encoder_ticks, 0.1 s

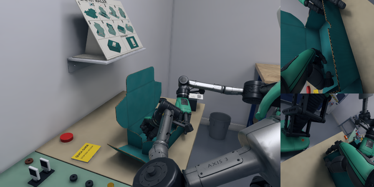R joints 54 30 -47 70 95 -99 -105, 478 -128 19, 4 17 -98, -69 72 9, 48, tips 15 52 118, 20 86 127, 4 145 110, -12 58 121, -25 61 109. L joints 55 43 -67 111 33 -67 2, 512 109 32, 31 38 -87, -60 79 13, 15, tips 17 -26 107, 17 -68 108, 6 -43 74, -10 -40 66, -21 -40 59. Torso joints 290. Base. Camera 66 636 521, 63 -69 -37, -74 -68 1
2665,2387,1513,2848,3124,923,850,48,15,52,118,20,86,127,4,145,110,-12,58,121,-25,61,109,2678,2535,1281,3310,2423,1280,2072,15,17,-26,107,17,-68,108,6,-43,74,-10,-40,66,-21,-40,59,290,0,0,2048

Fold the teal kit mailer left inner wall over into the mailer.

2665,2384,1509,2840,3119,925,851,33,13,59,116,20,86,127,3,144,111,-11,50,118,-24,61,109,2678,2534,1281,3307,2424,1280,2071,14,17,-26,107,17,-67,108,6,-44,73,-10,-40,66,-21,-40,59,290,0,0,2048
